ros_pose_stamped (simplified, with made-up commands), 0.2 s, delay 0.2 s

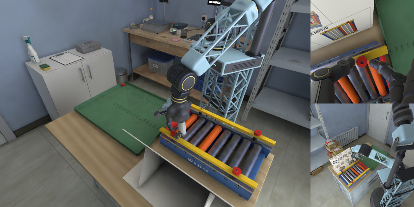R 572 437 137, 1 -6 -100, 6 -100 6, 34, tips 0 -30 176, 30 122 159, 0 27 178, -30 120 161. Base. Camera 860 931 715, -30 -74 -60, -93 38 0
pose: {position: {x: 0.5717, y: 0.4371, z: 0.1366}, orientation: {x: 0.999, y: 0.028, z: 0.006, w: 0.028}}
gripper: {position: 0.0337}
thumb: {thumb_x: 0.0000, thumb_y: -0.0296, thumb_z: 0.1756}
index: {index_x: 0.0303, index_y: 0.1224, index_z: 0.1591}
middle: {middle_x: 0.0000, middle_y: 0.0274, middle_z: 0.1780}
ring: {ring_x: -0.0303, ring_y: 0.1204, ring_z: 0.1608}
base: {forward: 0.0000, left: 0.0000, turn_left: 0.000}

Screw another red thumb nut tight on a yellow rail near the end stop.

pose: {position: {x: 0.5709, y: 0.4359, z: 0.1369}, orientation: {x: 0.915, y: 0.402, z: 0.015, w: 0.031}}
gripper: {position: 0.0335}
thumb: {thumb_x: 0.0000, thumb_y: -0.0297, thumb_z: 0.1755}
index: {index_x: 0.0303, index_y: 0.1263, index_z: 0.1561}
middle: {middle_x: 0.0000, middle_y: 0.0280, middle_z: 0.1779}
ring: {ring_x: -0.0303, ring_y: 0.1251, ring_z: 0.1563}
base: {forward: -0.0001, left: 0.0002, turn_left: 0.000}
